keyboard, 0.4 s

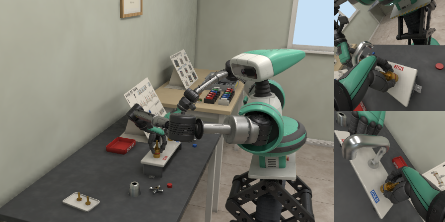R 37 706 1685, 1 100 1, -98 1 -19, 21, tips 15 29 124, 24 64 125, 6 66 125, -10 40 59, -21 40 54. L -30 705 1484, 0 100 0, -85 -1 -52, 21, tips 16 -29 124, 24 -64 125, 6 -67 126, -9 -40 59, -21 -40 54. Base. Camera 812, 1 33 94, 100 -2 0

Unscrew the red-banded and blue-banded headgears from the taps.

R> a1 q32 x14 thumb -2 -11 6 index 2 5 2 middle 1 6 3 ring 0 1 -2 little -1 2 -2 L> d1 f1 s1 q32 x15 thumb 0 3 1 index 0 -1 1 middle 1 -2 1 ring -1 -1 -2 little 0 0 -1
